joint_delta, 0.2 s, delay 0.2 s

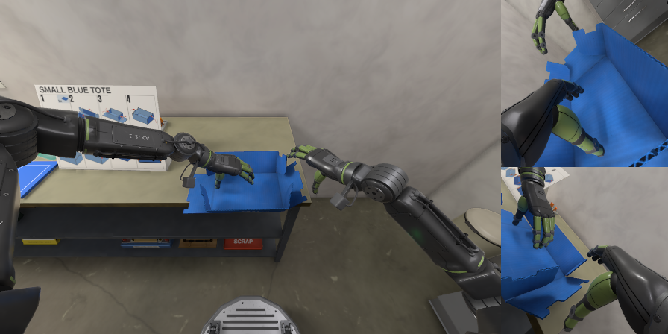R joints 21 50 -21 127 49 -51 10, 478 -166 106, 40 24 -89, 71 53 46, 96, tips 15 -22 118, 21 114 119, 4 115 120, -12 114 117, -26 106 101. L joints 107 32 -133 95 -23 21 103, 490 53 37, 12 -13 -98, -9 99 -14, 96, tips 15 14 122, 21 -106 124, 4 -106 125, -13 -106 121, -28 -104 102. Torso joints 370. Base. Head 0 46. Camera 103 -2 520, 70 0 -72, 0 -100 0

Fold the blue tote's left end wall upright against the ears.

R749438386421640306425500t500498499i500502499m500501499r500502499l498507495 L431671621528559541425500t500495501i500505501m500504500r500504500l500503502 B500500500
